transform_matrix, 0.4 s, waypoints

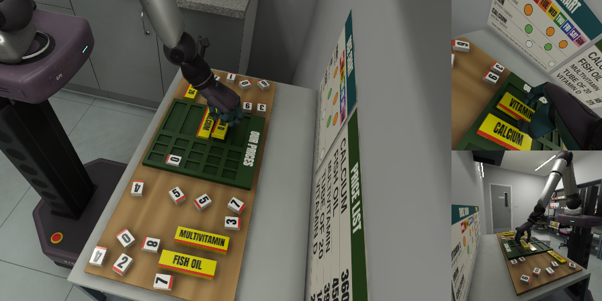R 549 64 66, 0 -1 -100, 100 -3 0, 31, tips 15 24 124, 23 70 125, 6 70 124, -10 43 56, -22 42 51. Base. Camera 642 -515 682, -8 61 -79, 97 22 7
matrix: 0.033 0.999 -0.003 0.549 0.999 -0.033 -0.008 0.064 -0.008 -0.003 -1.000 0.066; gripper: 0.031; thumb: 0.015 0.024 0.124; index: 0.023 0.070 0.125; middle: 0.006 0.070 0.124; ring: -0.010 0.043 0.056; little: -0.022 0.042 0.051
base: 0.000 0.000 0.000

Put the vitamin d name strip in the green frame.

matrix: 0.006 1.000 -0.004 0.551 1.000 -0.006 0.004 0.071 0.004 -0.004 -1.000 0.060; gripper: 0.016; thumb: 0.016 0.042 0.120; index: 0.022 0.061 0.123; middle: 0.006 0.061 0.122; ring: -0.011 0.043 0.056; little: -0.021 0.041 0.051
